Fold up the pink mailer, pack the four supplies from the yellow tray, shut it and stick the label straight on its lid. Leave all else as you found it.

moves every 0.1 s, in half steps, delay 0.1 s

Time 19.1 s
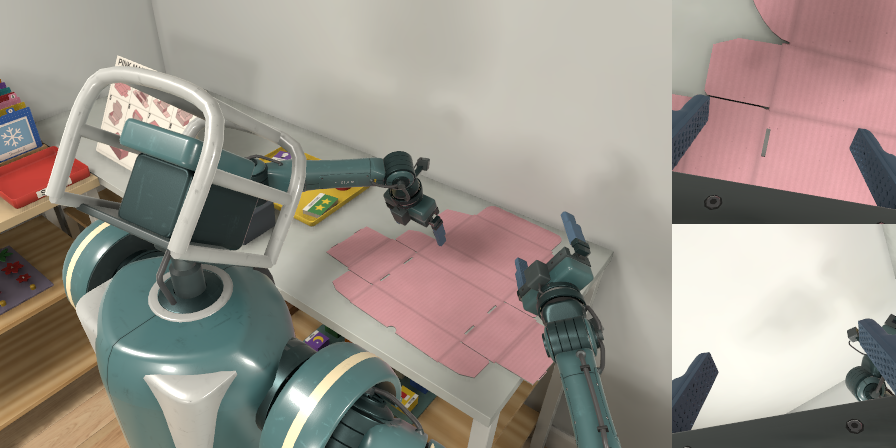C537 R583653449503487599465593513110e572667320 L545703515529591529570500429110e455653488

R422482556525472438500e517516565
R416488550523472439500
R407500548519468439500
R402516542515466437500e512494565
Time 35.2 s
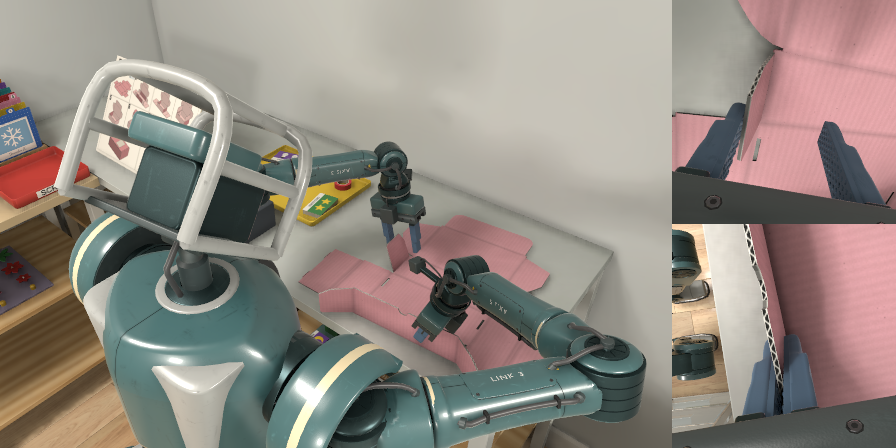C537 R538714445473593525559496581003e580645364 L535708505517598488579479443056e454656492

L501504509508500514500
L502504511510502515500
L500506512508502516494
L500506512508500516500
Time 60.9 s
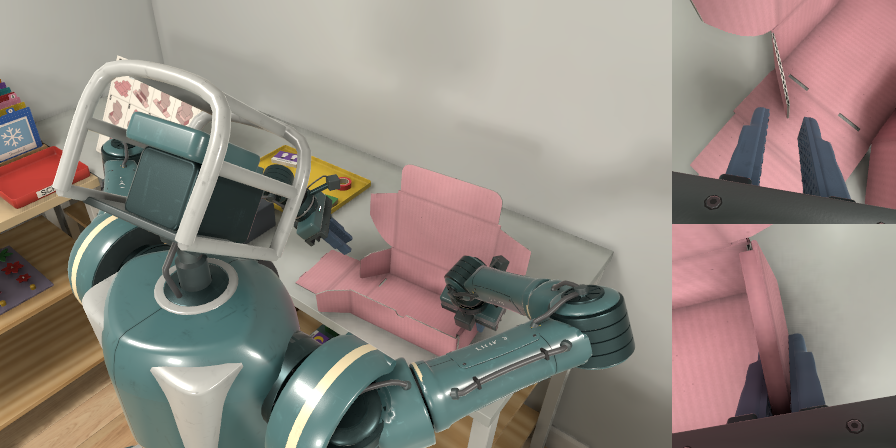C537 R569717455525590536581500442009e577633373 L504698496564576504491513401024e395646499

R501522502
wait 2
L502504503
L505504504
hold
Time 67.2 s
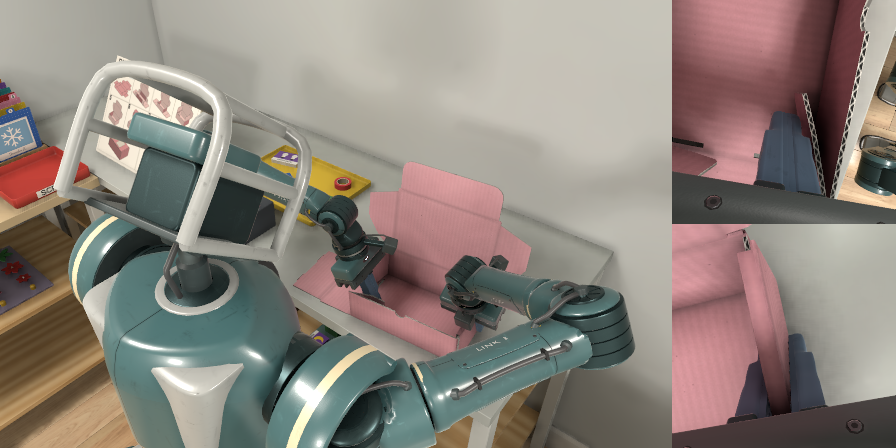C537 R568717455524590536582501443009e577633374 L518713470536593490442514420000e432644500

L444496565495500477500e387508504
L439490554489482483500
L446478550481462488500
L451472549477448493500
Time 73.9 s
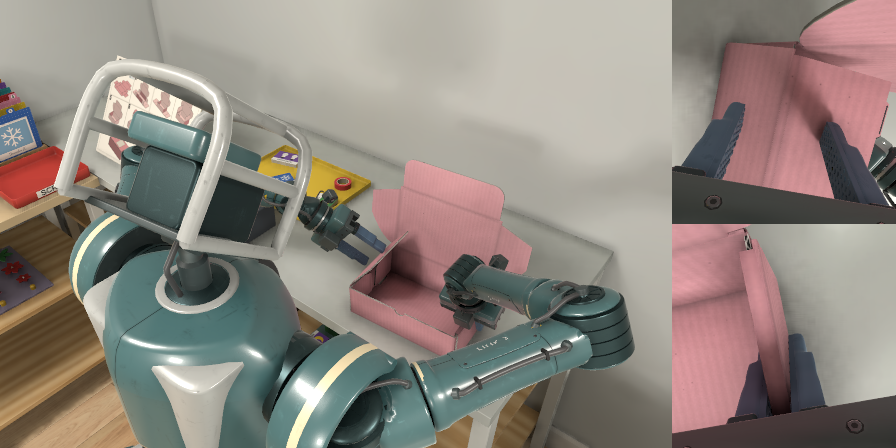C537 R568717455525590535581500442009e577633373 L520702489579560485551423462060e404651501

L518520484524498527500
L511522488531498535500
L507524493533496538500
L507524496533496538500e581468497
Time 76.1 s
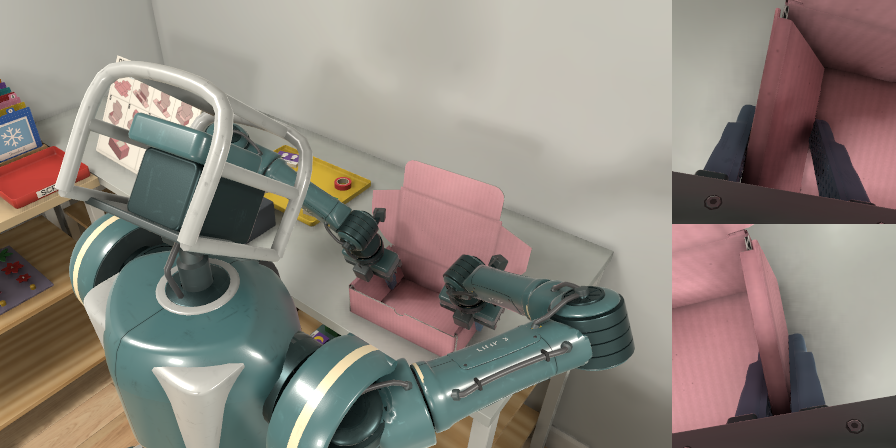C537 R568717455525590536581501442009e577633373 L522716487526590536581500442041e444638496

L483498515500500500463
L494496506
L496494505
L498494501
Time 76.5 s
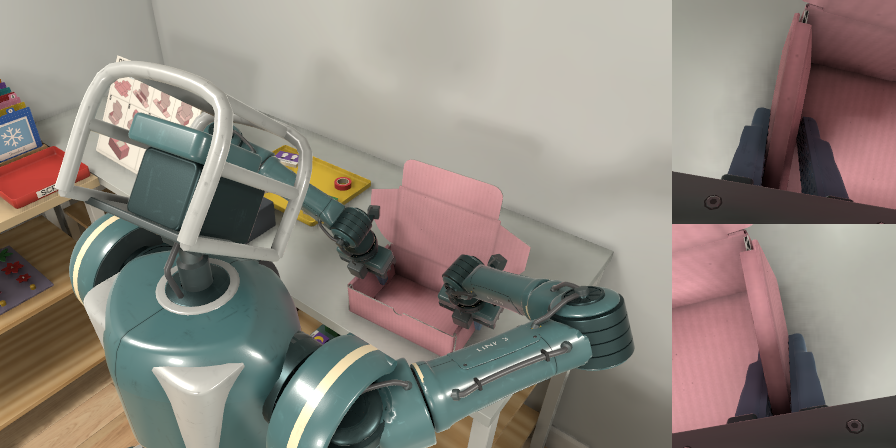C537 R568717456525590536581501442009e577634373 L520715489526590535581499442015e441638497

L502494499
L502490499
hold
L501496497499502498500
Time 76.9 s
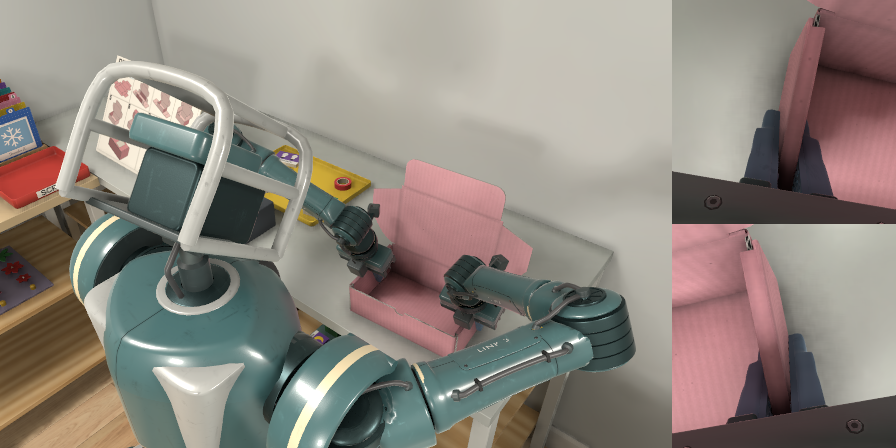C537 R568717455525590537581501442009e577634373 L519714490524590537581502442009e442637497

hold
hold
L502504499498502497507
L502512499
L502518499
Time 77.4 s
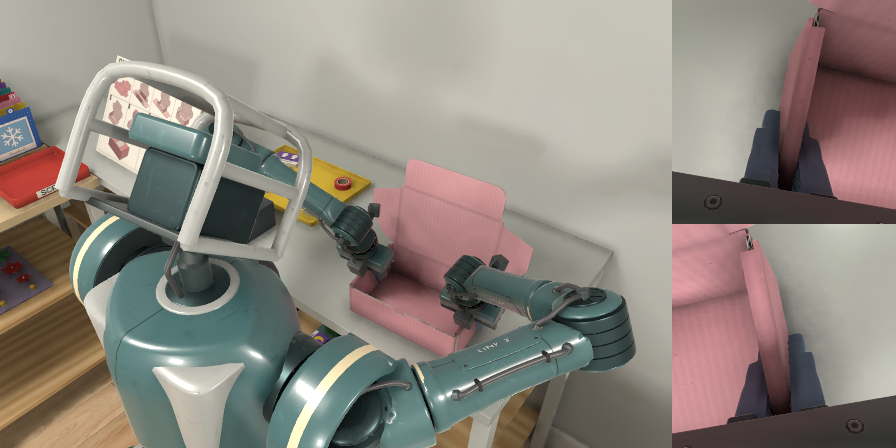C537 R568717455525590536581501442009e577633373 L520714490525590537581501442009e442637497

R500504500 L502520499
R499506503e499498503 L499524498500500500507
R498510504e499500506 L499528498
R499516506 L499530498
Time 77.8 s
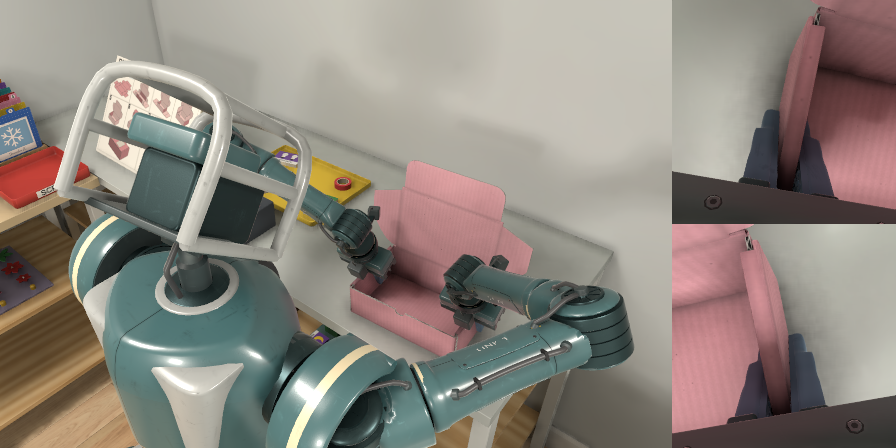C537 R568717455525590535581500441009e576633374 L520716490526589537581501441009e443639497

R499522506 L499532498
L499530498498500501507
hold
hold
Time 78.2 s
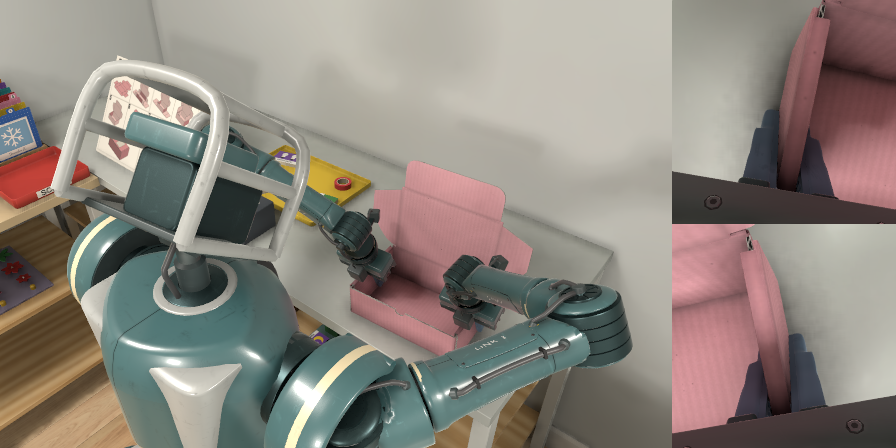C537 R568717455525590535581500441009e576633374 L520718490525590536581500442010e443640497

hold
R499516503502498499531 L500518500502502499531
R499512503 L500512500
R499506503 L499504503
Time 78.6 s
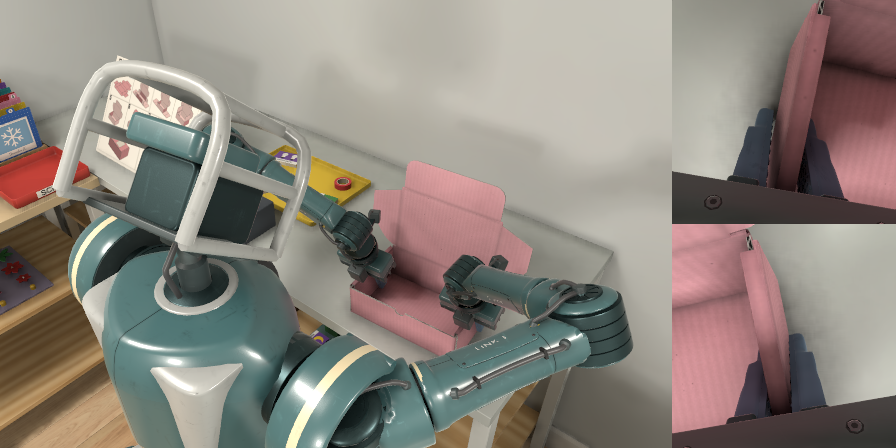C537 R568717455525590535581500442015e576633374 L520718489525591534581500441023e443640497

R500494500 L497494502
R493464488 L489466490
R482432476 L481434477e483454499
R478418469e499450461 L475418468e481444495
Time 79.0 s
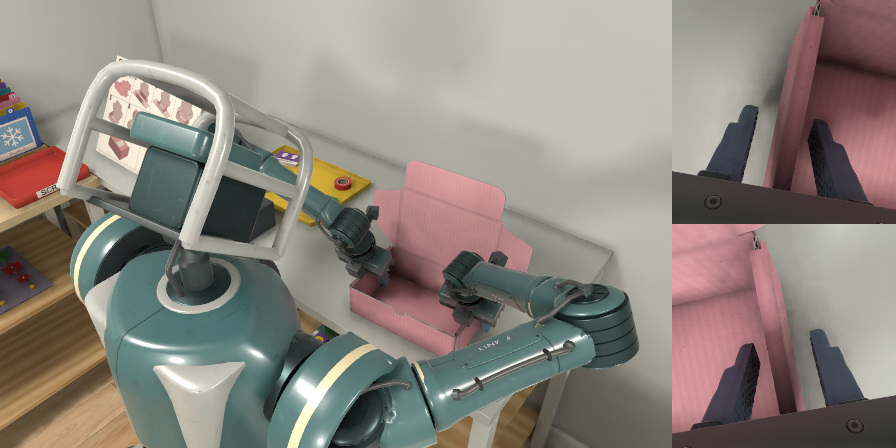C537 R567712453525590536581500442040e577631372 L518713488526590535581500441040e441638497

R479420470 L477422470
R488434481 L488436484
R503450489 L490450499
R540468473497502502500 L463464528496504505500
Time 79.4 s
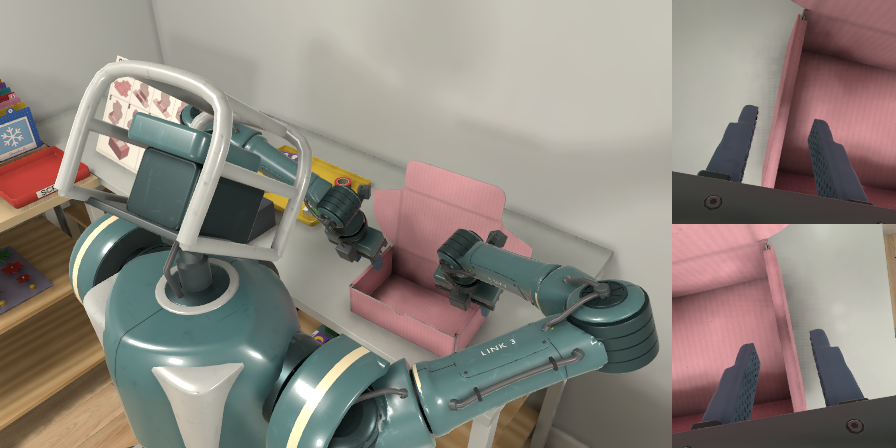C537 R563696448526590536581500442040e576622364 L515697483526590536581500441040e437628497

R574482449495506503500e509502428 L432472557491508508500
R591488434495506503500e508510415 L414476570489510509500
R596488431493506504500e505518417 L415478564491510508500
R596490431493506504500e504534420 L449488539494506506500
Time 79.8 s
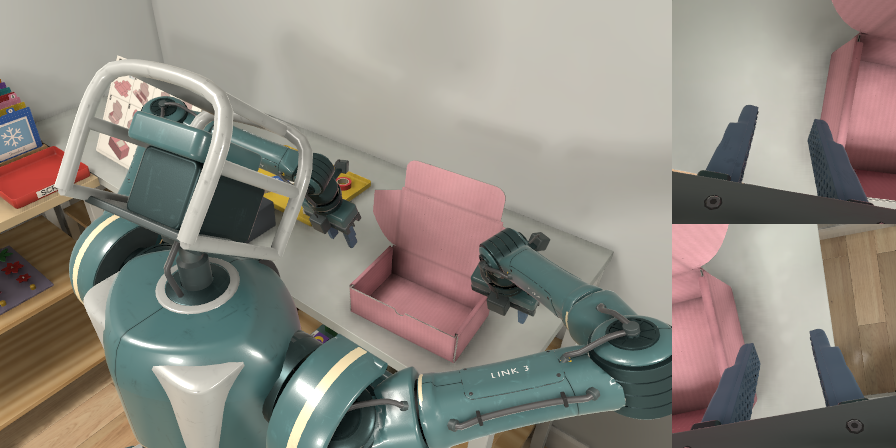C537 R582691435524592532579500439040e578624345 L497690496523593528576500435040e413626499

R598490430493506504500e502538431 L484498512
R598492430493506504500e497528438
R589492435495504503500e495518454
R553492460497502502500
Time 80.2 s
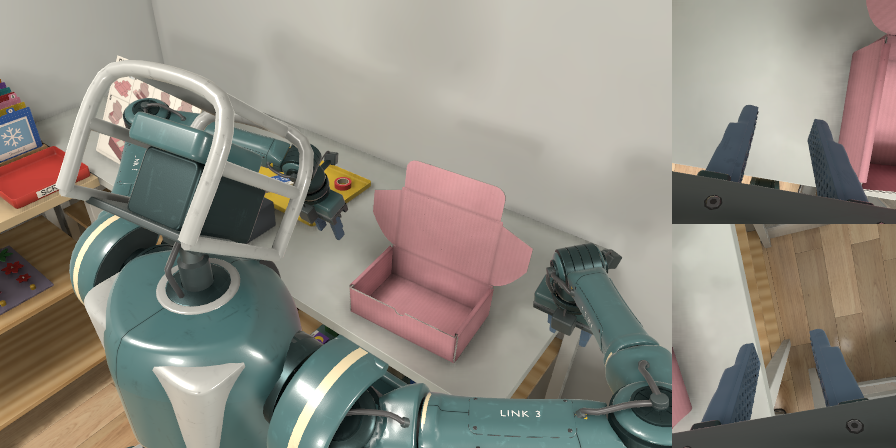C537 R601689421523593528577501436040e578629334 L495689497522594527576501435040e410627499

R518498487
hold
hold
hold
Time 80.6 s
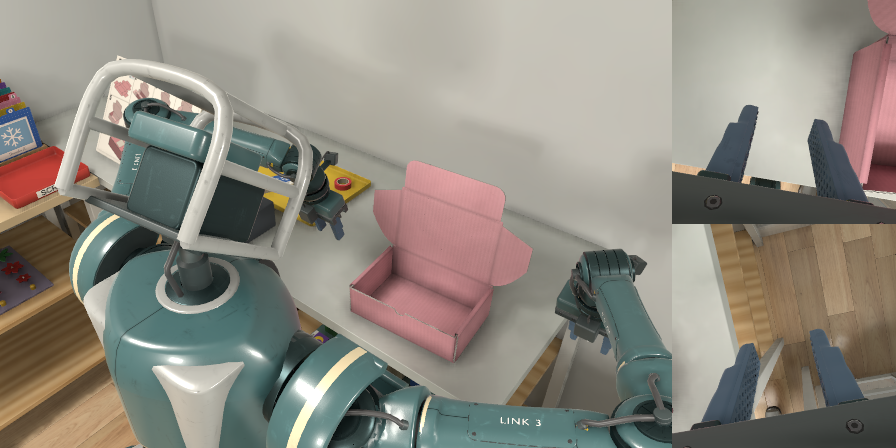C537 R605689418522594527576500436040e577631330 L495690497522594527576501435040e411626499

hold
B501501499
B502505496
B502510493
B503515489
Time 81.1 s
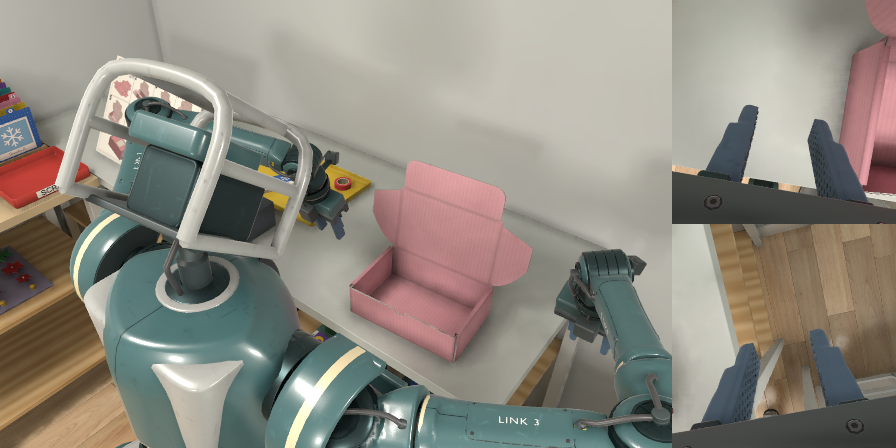C537 R605689418522594527576500435040e577631331 L495690498522594527575501434040e411626500

L498500501 B505520485
B507525482
B508528480
B508531477
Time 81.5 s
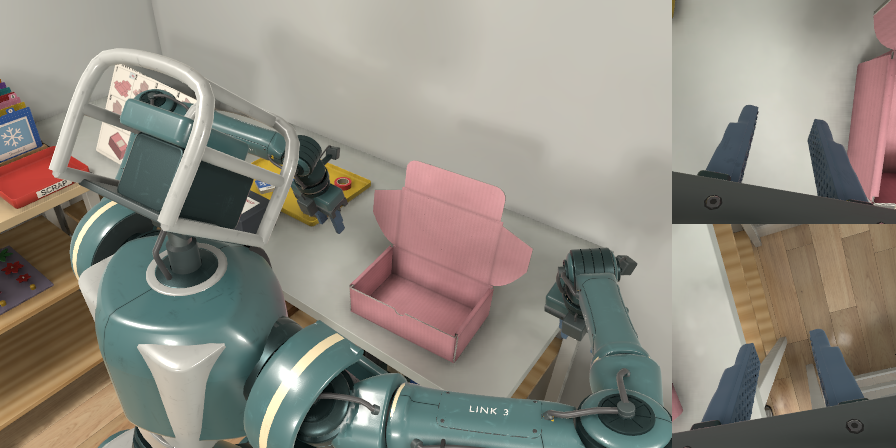C537 R601689419524594525573500431040e570631332 L495690504523594525572501431040e411626509

B509533475
B509535474
B510536474
B510535474
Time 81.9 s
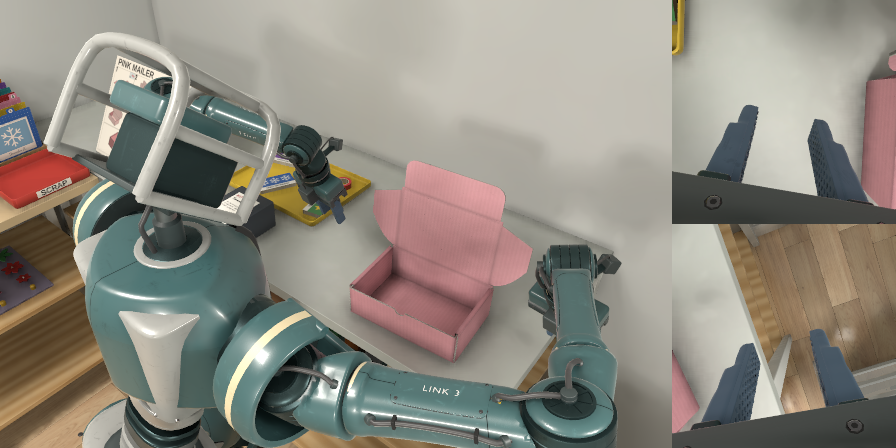C537 R595689420525594524567500426040e557631336 L496690514525594524567501425040e413626524

B509534475
B508533476
B508531477
B508528479
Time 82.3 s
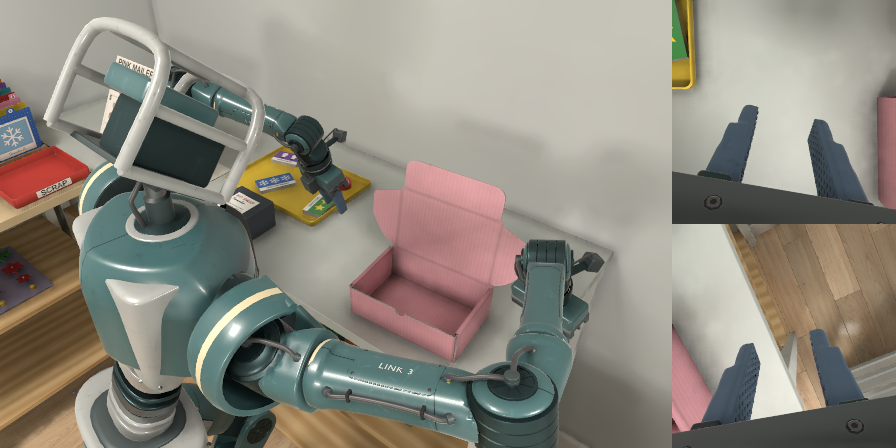C537 R589689422527594522561500421040e545631341 L498690523527594522561501420040e416626540

B507524482
B505519486
B503514489
B502510493
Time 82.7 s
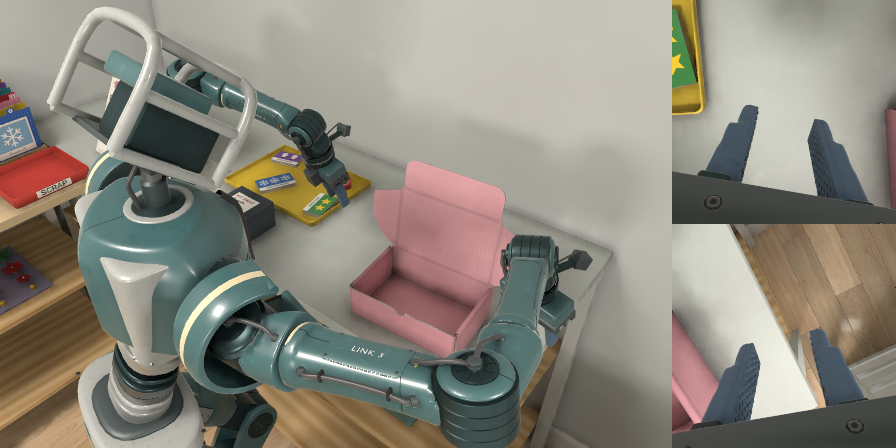C537 R585689423528594520557500418040e535631346 L500690529528594520556501417040e419626553

B501505497
hold
hold
hold
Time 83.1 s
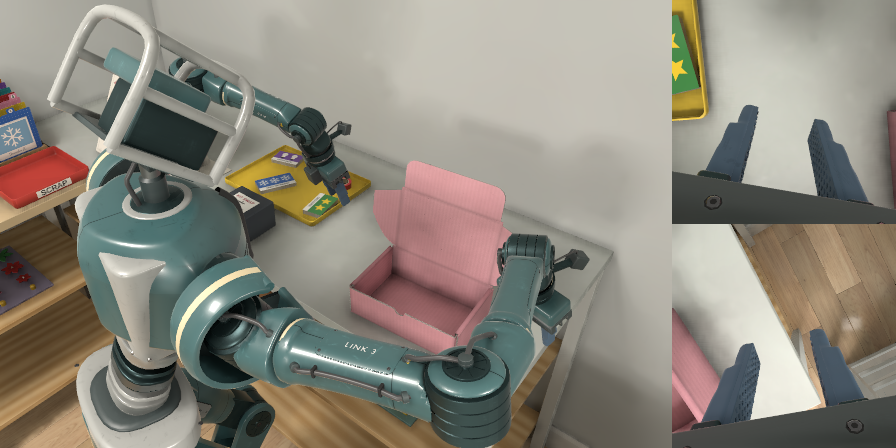C537 R585689424528594520556500417040e535631347 L500690530528594520556501417040e419626554

hold
L472504545497504503540
L444510587495506509500
L434512605493506510500
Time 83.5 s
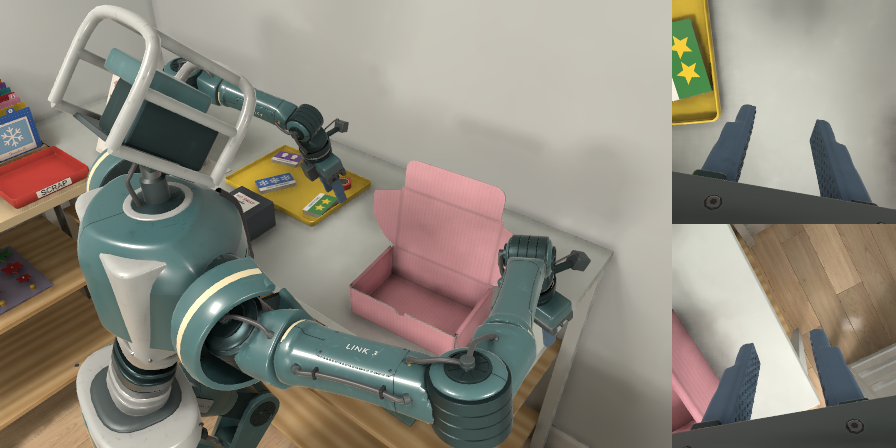C537 R585689423528594520556500417040e535631347 L496690536527595518554501416048e415628555

L435512603495508509500
L435510603495508509500e428518499
L435510603495508509500
L436510602496508510500
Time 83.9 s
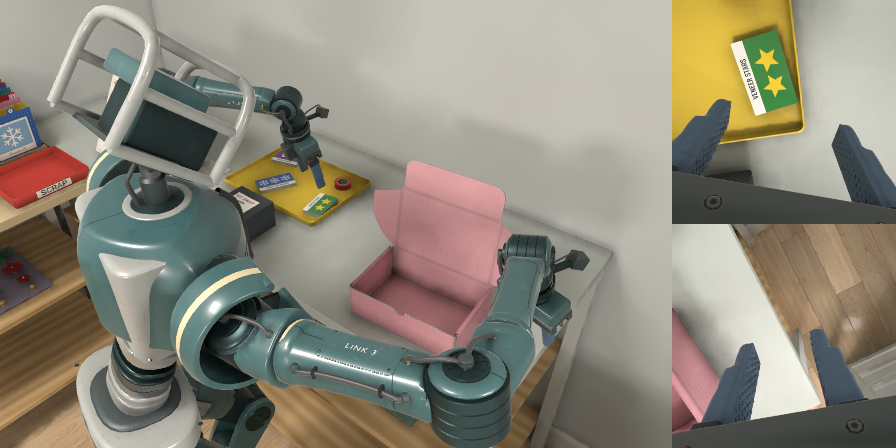C537 R585689424528594520556500417040e535631347 L481693559521597512549500413080e397634556

L434512602495506512500
L435512603496506510500
L436514602496508510500
L442518593496508510500
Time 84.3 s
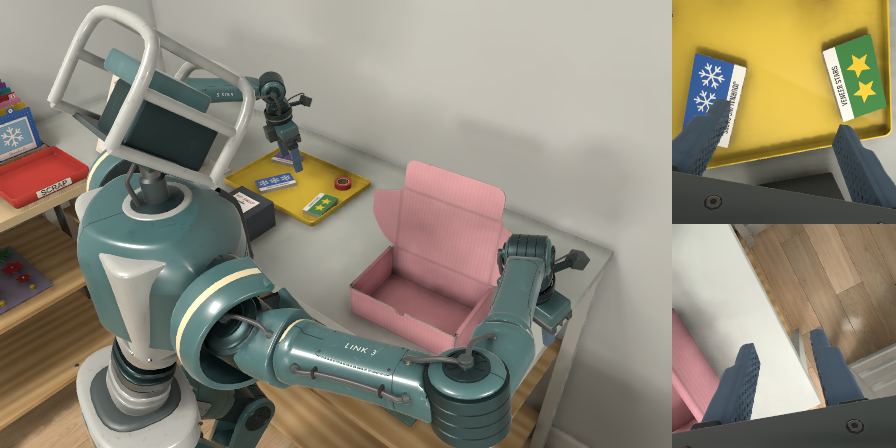C537 R585689424528594520556500417040e535631347 L466696582514599507544500410080e388638555

L452522578498506509500e503500500
L472514545
L492502514
L500500500
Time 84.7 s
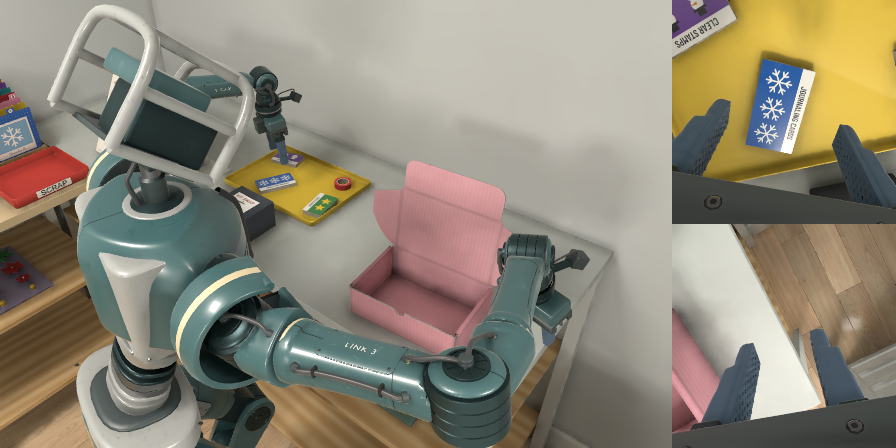C537 R585689424529594520556500417040e535630347 L458699595510599504541500409080e388638555

hold
hold
hold
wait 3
L493526496500502500500
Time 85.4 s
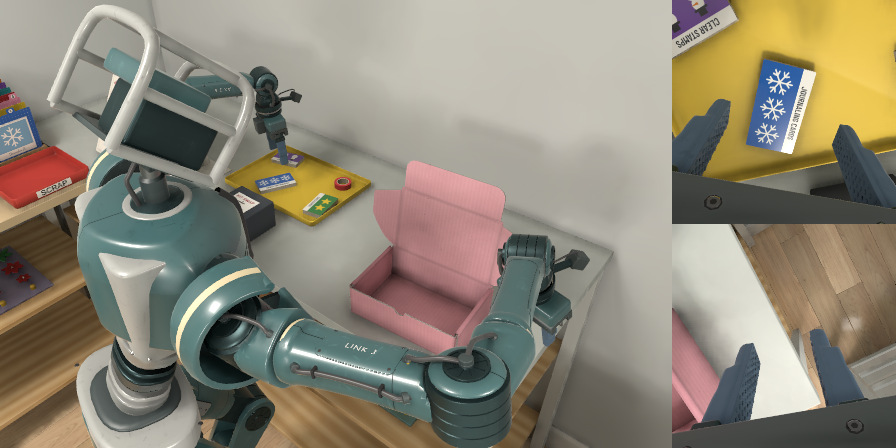C537 R585689424528594520556500417040e535631347 L458699595509599505541500409080e388639555

L486554492
L481566494500502500500
L483562495500502500500
L490550496
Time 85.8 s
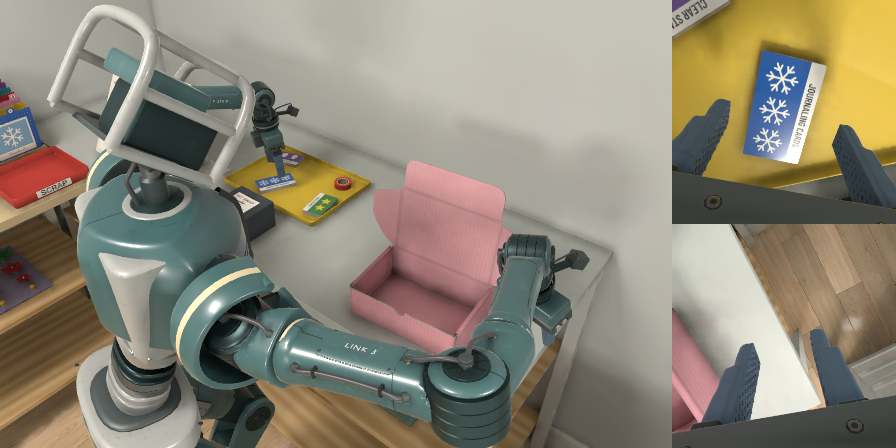C537 R585689424528594520556500417040e535631347 L455710594509599504540500408080e386641555

L497538497
L500532500
L500528500
L500518500
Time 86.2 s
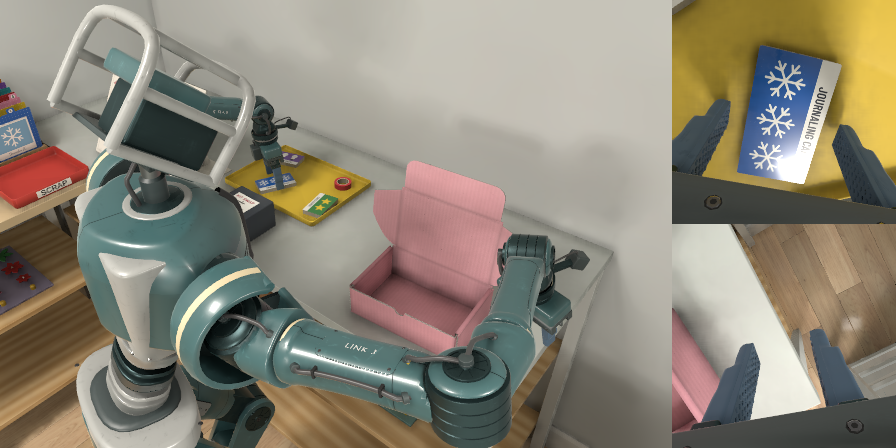C537 R585689424528594520556500417040e535631347 L454719594509599504540500408080e386644555

hold
hold
hold
L500500500500502500496
hold
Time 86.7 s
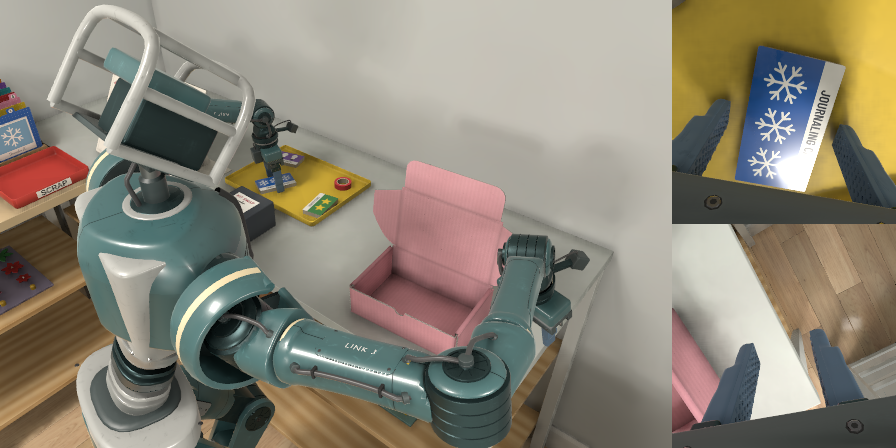C537 R585689424528594520556500417040e535631347 L454720594509599504539500408080e387644555

hold
L500500500500500500496
hold
L500500500500500500496
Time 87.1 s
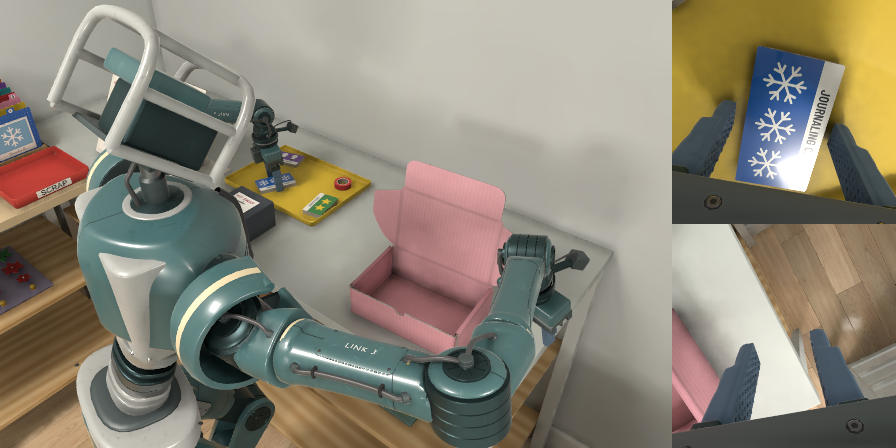C537 R585689424528594520556500417040e535631347 L454720594509599504539500408072e387644555

hold
L500500500500500500496
hold
L500500500500500500496
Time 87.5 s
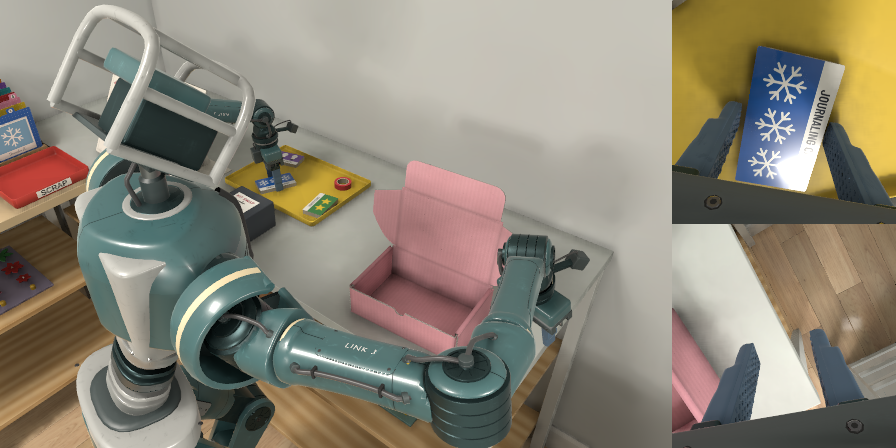C537 R585689424528594520556500417040e535631347 L454720594509599504539500408064e387644555

hold
L500500500500500500496
hold
L500500500500500500496
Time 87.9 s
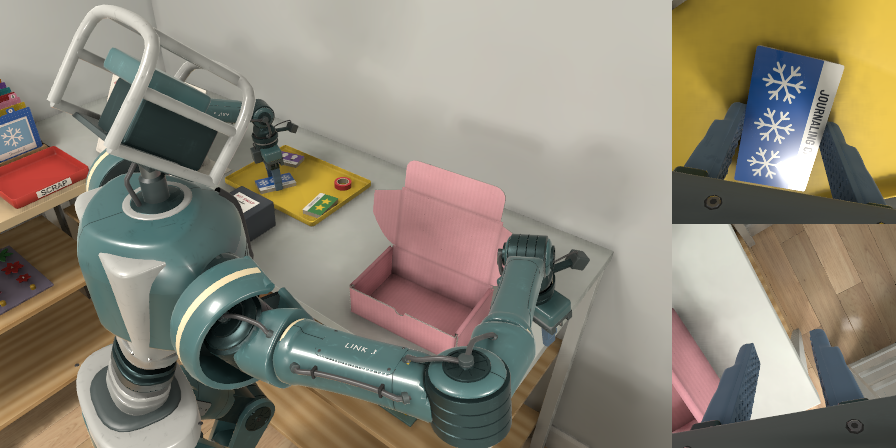C537 R585689424528594520556500417040e535631347 L454720594509599504539500408057e387644555

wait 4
L500470500
L500440500
L500414500
L503404494e488478495
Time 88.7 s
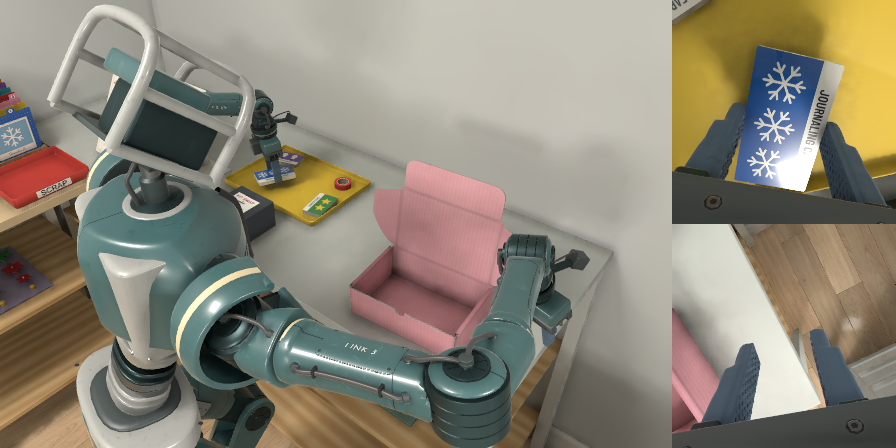C537 R585689424528594520556500417040e535631347 L454711594510599504539500408057e385643555

L516418465500508500500e493478496
L528442431499516501500e497482497
L540460403497520500500
L546470388497524500500
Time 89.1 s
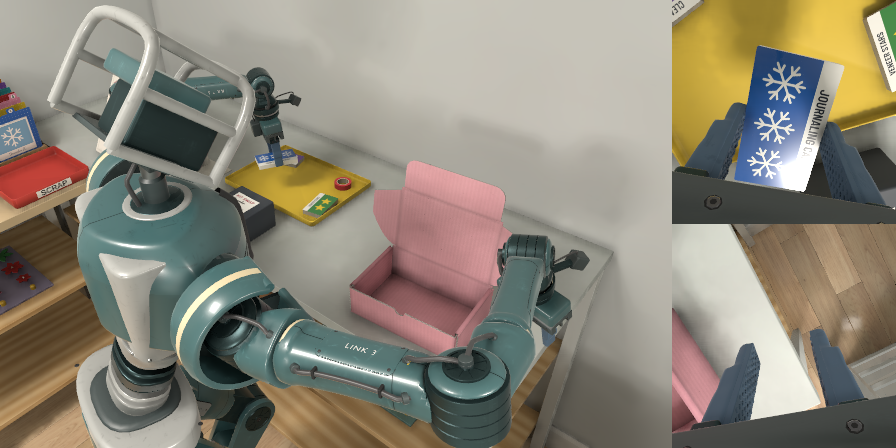C537 R585689424528594520556500417040e535631347 L458695583510599503531500405057e383639554

L556478386497528500500
L568484391497528500500
L581492398497528500500e573472510
L586498403497528500500e589468506
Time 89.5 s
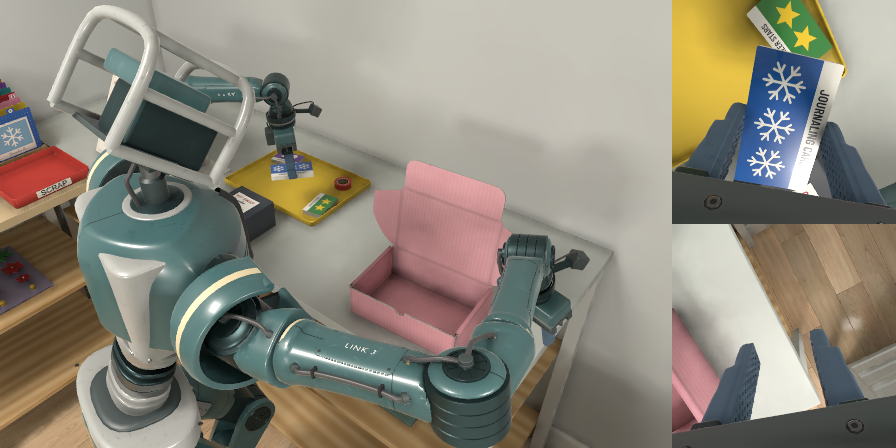C537 R585689424529594520556500417040e535631347 L474691556510600500508499400057e394634556

L584500403497526500500
L571502397497526500500
L543500385499526499500
L516500373499524499500
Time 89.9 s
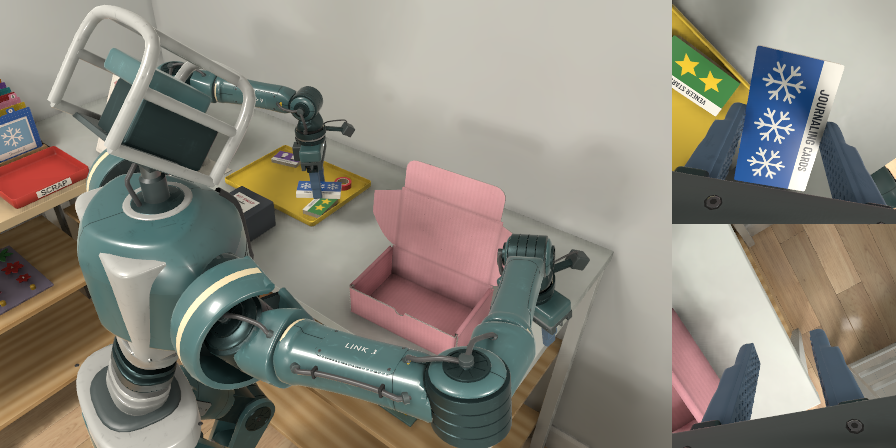C537 R585689424528594520556500417040e535631347 L489691536509600497491498400057e409630556

L506498370499522499500e552480488
L509500372497522500500e566478482
L531502390497522500500e584486474
L557506408499522499500e595488465
